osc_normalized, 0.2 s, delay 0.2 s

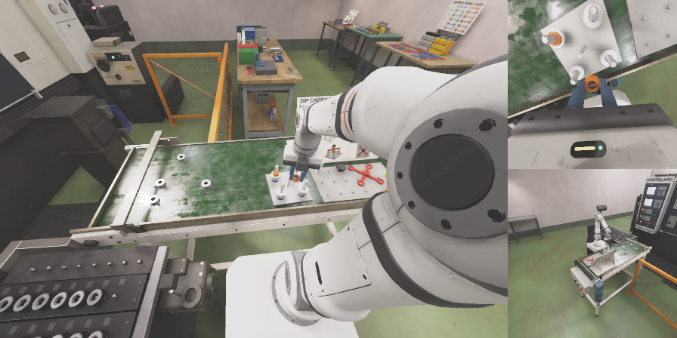R 359 -43 139, -1 -1 -100, -30 -96 1, 25. Base. Head -6 48. Camera 2 142 597, 67 -7 -74, -10 -100 0

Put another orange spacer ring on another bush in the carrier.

[0.001, 0.036, -0.021, 0.000, 0.000, 0.012, 1.00, 0.000, 0.000, 0.000, 0.000, 0.000]
